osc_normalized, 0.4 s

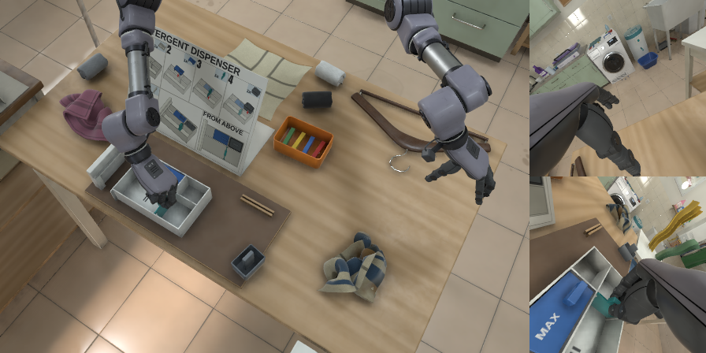R 387 -475 81, 20 -18 -96, 72 69 2, 5, tips 14 35 125, 21 54 126, 5 56 125, -12 43 56, -28 40 51. L 590 189 224, 4 -4 -100, -62 -79 1, 96, tips 15 12 123, 26 -105 124, 5 -106 125, -16 -106 122, -40 -102 103. Base. Camera 1004 -354 1179, -49 12 -86, 23 97 0

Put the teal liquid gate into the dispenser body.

[0.001, 0.002, -0.019, 0.000, 0.000, 0.000, 1.00, 0.005, -0.015, 0.007, 0.000, 0.006, 0.003, 0.000, 0.009, 0.003, 0.000, 0.000, 0.000, 0.000, 0.000, 0.000, 0.000, 0.000, 0.000, 0.000, 0.000, 0.000, -1.00, 0.000, 0.000, 0.000, 0.000, 0.000, 0.000, 0.000, 0.000, 0.000, 0.000, 0.000, 0.000, 0.000, 0.000, 0.000, 0.000, 0.000, 0.000]
